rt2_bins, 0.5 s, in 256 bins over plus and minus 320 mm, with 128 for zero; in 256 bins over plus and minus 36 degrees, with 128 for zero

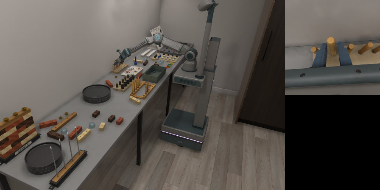R 853 191 85, 70 -1 -71, -1 -100 0, 22. Base. Camera -290 2146 980, 33 -80 -50, -92 -39 3

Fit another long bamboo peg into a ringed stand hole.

0 130 128 123 128 128 128 255 128 128 128
